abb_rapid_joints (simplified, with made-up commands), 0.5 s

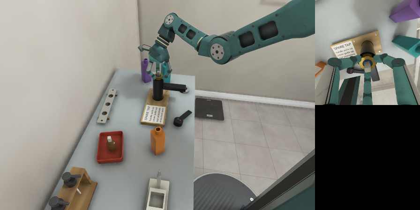R joints 8 39 57 40 -93 95, 592 -4 168, 0 0 -100, -18 -98 0, 34, tips 0 -25 150, 22 13 151, -22 12 150. Torso joints 820. Base. Camera 90 520 713, 48 -50 -72, -71 -70 1
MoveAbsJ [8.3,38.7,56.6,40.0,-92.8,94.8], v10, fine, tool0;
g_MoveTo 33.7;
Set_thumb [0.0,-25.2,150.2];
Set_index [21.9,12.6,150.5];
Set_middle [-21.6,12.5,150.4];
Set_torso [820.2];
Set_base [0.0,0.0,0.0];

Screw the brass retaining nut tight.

MoveAbsJ [8.2,37.2,59.4,39.5,-90.5,99.6], v30, fine, tool0;
g_MoveTo 18.7;
Set_thumb [0.0,2.6,135.1];
Set_index [-14.3,-8.5,123.5];
Set_middle [13.5,-7.6,124.4];
